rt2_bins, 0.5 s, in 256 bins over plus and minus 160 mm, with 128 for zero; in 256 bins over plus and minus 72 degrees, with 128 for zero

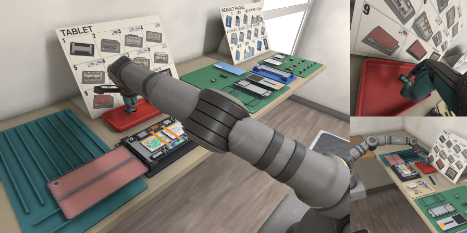R 684 4 877, 0 0 -100, 69 -72 0, 5, tips 14 27 90, 15 51 92, 5 38 54. Base. Camera 127 355 1303, 58 -59 -57, -69 -72 4

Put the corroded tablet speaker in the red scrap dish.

0 128 128 116 128 128 128 255 128 128 128 128 128 128 128 128 128 128 128 128
